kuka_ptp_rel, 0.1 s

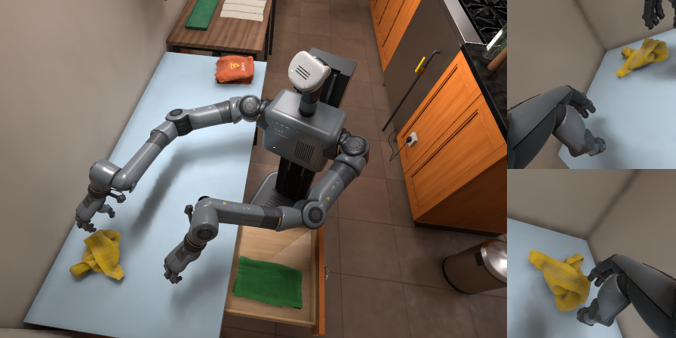R joints 58 65 -40 71 57 -70 35, 726 -463 933, 2 -1 -100, 94 -33 2, 54, tips 17 12 124, 27 82 125, 6 82 125, -16 82 121. L joints 79 9 -45 63 41 -80 38, 698 -116 951, 0 0 -100, -94 34 0, 51, tips 17 -13 124, 27 -81 125, 6 -81 125, -16 -81 121. Torso joints 514. Base. Camera 777 167 1841, -48 -25 -84, -50 87 2

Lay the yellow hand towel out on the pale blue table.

R: PTP_REL {A1 0.09, A2 -1.20, A3 -0.56, A4 0.27, A5 -1.85, A6 0.84, A7 1.64}
R: GRIP(59.3)
L: PTP_REL {A1 0.00, A2 0.00, A3 0.00, A4 0.07, A5 -0.02, A6 -0.04, A7 0.04}
L: GRIP(51.6)
